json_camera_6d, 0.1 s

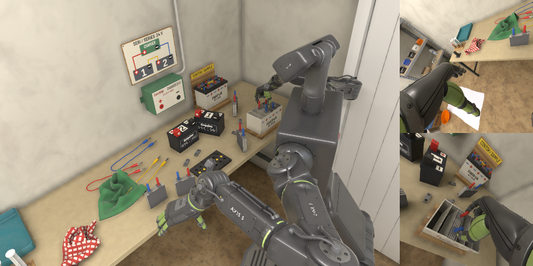R 339 -160 1579, 11 79 60, -66 -40 64, 34, tips 16 13 124, 16 79 125, 6 45 63, -10 43 56, -22 42 51. L -47 271 860, 11 79 60, 99 -1 -16, 96, tips 15 12 123, 21 -106 124, 4 -106 125, -13 -107 122, -28 -104 102. Base. Camera 1040, -10 -78 -61
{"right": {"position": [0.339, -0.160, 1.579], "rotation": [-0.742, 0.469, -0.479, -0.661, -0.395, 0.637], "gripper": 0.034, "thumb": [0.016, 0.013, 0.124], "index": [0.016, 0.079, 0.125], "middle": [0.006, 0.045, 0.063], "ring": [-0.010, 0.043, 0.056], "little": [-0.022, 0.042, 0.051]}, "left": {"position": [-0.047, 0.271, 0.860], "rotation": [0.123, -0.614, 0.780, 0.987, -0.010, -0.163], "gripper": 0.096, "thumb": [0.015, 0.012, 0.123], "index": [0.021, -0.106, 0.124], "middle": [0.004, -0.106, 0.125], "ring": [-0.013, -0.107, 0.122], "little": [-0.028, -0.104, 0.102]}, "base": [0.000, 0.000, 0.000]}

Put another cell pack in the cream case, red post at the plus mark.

{"right": {"position": [0.341, -0.145, 1.590], "rotation": [-0.742, 0.469, -0.479, -0.662, -0.398, 0.636], "gripper": 0.019, "thumb": [0.017, 0.039, 0.119], "index": [0.018, 0.053, 0.119], "middle": [0.006, 0.045, 0.063], "ring": [-0.011, 0.043, 0.055], "little": [-0.021, 0.042, 0.051]}, "left": {"position": [-0.047, 0.271, 0.859], "rotation": [0.123, -0.614, 0.780, 0.986, -0.011, -0.164], "gripper": 0.096, "thumb": [0.015, 0.012, 0.123], "index": [0.021, -0.106, 0.124], "middle": [0.004, -0.106, 0.125], "ring": [-0.013, -0.107, 0.122], "little": [-0.028, -0.104, 0.102]}, "base": [0.000, 0.000, 0.000]}
